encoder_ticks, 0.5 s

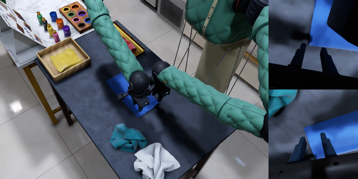R joints 84 11 -104 99 -98 79 87, 646 171 73, -1 -5 -100, 6 -100 5, 35. L joints 88 51 -114 132 72 -70 87, 533 172 73, 0 -5 -100, 6 -100 5, 35. Torso joints 725. Base. Camera 992 712 1104, -30 -50 -81, -86 51 0
3009,2168,862,3180,931,2943,3041,35,3054,2632,753,3547,2865,1256,3034,35,725,0,0,2048

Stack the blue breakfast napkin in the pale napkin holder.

3007,2147,858,3167,924,2944,3017,35,3045,2635,756,3551,2851,1257,3075,35,725,0,0,2048
